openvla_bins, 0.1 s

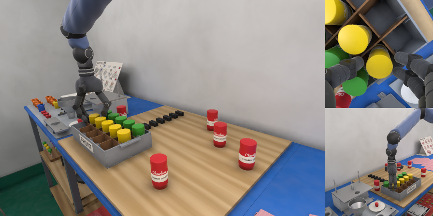R -297 35 855, 6 95 32, -100 4 6, 54, tips 0 -39 177, 15 37 178, -15 38 178. Base. Camera 388, -5 -95 -32

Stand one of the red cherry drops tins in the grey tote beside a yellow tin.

128 119 125 128 128 128 91 128 128 128 128 128 128 128 128 128 128 128 128
